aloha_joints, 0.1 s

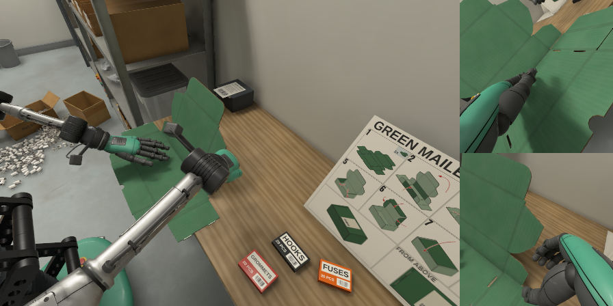R joints 66 53 -67 79 94 -49 9, 593 -224 922, -15 40 -90, 97 25 -5, 44, tips 15 17 124, 21 77 125, 4 76 125, -13 77 122, -27 79 109. L joints 28 33 -57 108 6 -52 42, 465 19 798, 19 -8 -98, -89 42 -20, 21, tips 56 -104 74, 26 -142 99, 4 -137 116, -18 -146 95, -40 -123 85. Torso joints 289. Base. Camera 418 -568 1394, 39 58 -72, 83 -56 1
[0.483, 0.578, -1.002, 1.889, 0.111, -0.916, 0.738, 0.22, 0.056, -0.104, 0.074, 0.026, -0.142, 0.099, 0.004, -0.137, 0.116, -0.018, -0.146, 0.095, -0.040, -0.123, 0.085, 1.160, 0.932, -1.175, 1.372, 1.643, -0.861, 0.157, 0.46, 0.015, 0.017, 0.124, 0.021, 0.077, 0.125, 0.004, 0.076, 0.125, -0.013, 0.077, 0.122, -0.027, 0.079, 0.109, 0.289, 0.000, 0.000, 0.000]

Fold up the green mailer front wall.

[0.358, 0.730, -1.015, 2.041, 0.013, -0.794, 0.792, 0.26, 0.056, -0.104, 0.074, 0.026, -0.141, 0.099, 0.004, -0.150, 0.105, -0.018, -0.145, 0.097, -0.040, -0.123, 0.085, 1.182, 0.952, -1.227, 1.446, 1.624, -0.849, 0.059, 0.46, 0.015, 0.017, 0.124, 0.021, 0.077, 0.125, 0.004, 0.076, 0.125, -0.013, 0.076, 0.121, -0.027, 0.079, 0.109, 0.288, 0.000, 0.000, 0.000]
